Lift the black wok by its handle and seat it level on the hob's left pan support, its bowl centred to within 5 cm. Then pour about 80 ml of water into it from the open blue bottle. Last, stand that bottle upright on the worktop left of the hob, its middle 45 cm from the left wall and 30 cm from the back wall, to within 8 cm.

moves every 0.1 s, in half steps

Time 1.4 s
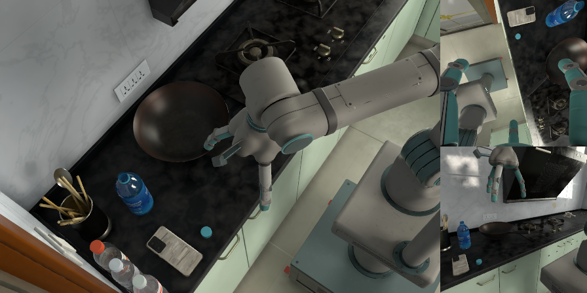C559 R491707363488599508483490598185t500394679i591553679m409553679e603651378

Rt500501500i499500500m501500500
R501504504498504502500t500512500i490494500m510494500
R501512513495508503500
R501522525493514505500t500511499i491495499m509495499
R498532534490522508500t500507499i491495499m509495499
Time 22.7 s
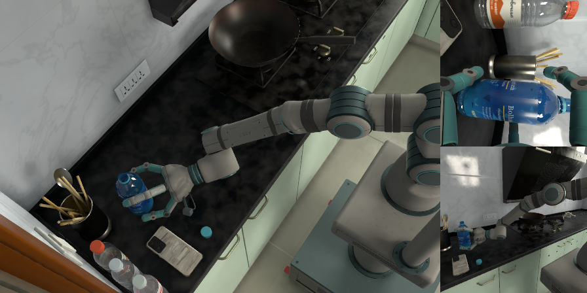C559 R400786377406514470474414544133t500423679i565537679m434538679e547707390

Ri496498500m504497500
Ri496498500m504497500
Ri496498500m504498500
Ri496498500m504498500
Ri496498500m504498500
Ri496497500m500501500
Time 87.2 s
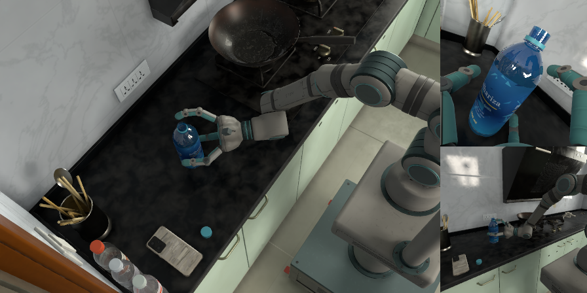C559 R437787427400506492492501600146t500418679i572541679m428542678e563697405

R536488502
R557484503
R571478504
R579468505501500494500
R579458505503500488500
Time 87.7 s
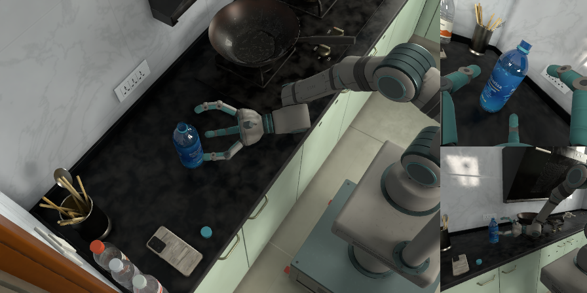C559 R455780428401509493493500600146t500418679i572541679m428542678e573688401

R570446506502500482500
R563438504502500474500
R555436502500498471500
R549440503500498471500
R538452504503500476500
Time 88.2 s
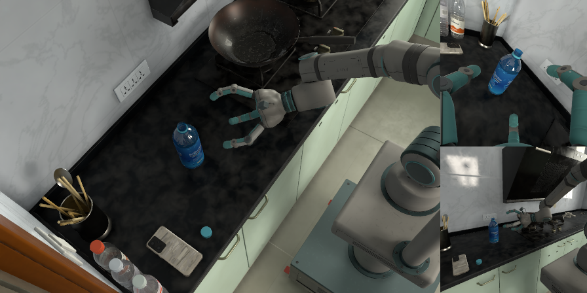C559 R471765429405532493493500600146t500418679i572541679m428542678e592670385

R526466504502500482500
R512482501500500490500
hold
hold
hold
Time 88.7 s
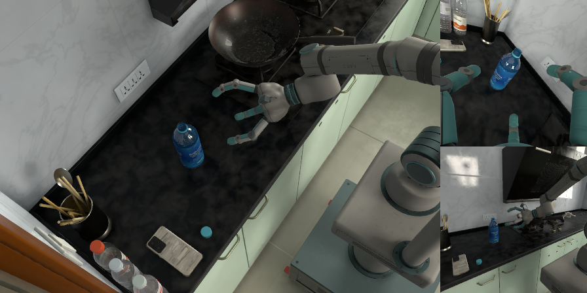C559 R474762429408537493493500600146t500418679i572541679m428542678e597666380

hold
hold
hold
hold
hold
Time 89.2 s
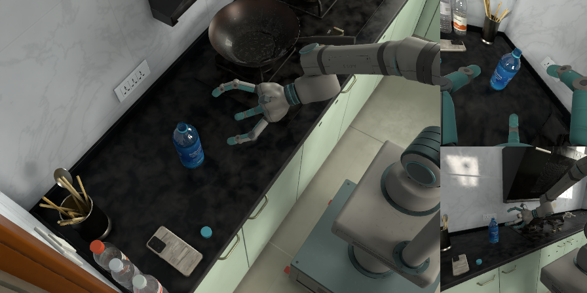C559 R474762429408537493493500600146t500418679i572541679m428542678e597666380

hold
hold
hold
hold
hold
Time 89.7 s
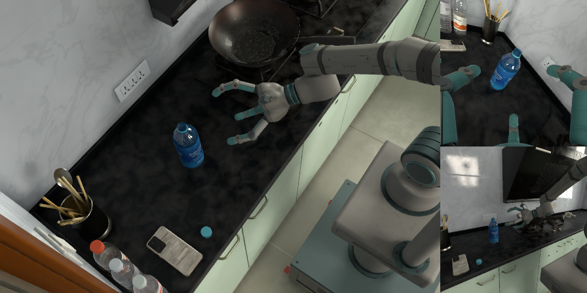C559 R474762429408537493493500600146t500418679i572541679m428542678e597666380

hold
hold
hold
hold
hold
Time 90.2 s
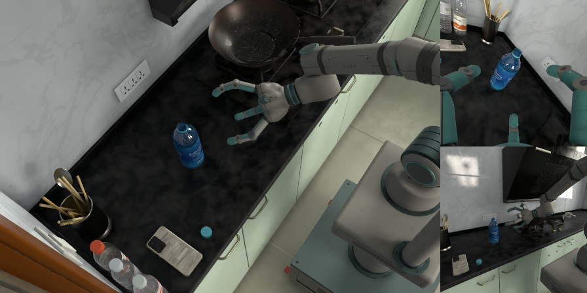C559 R474762429408537493493500600146t500418679i572541679m428542678e597666380

done
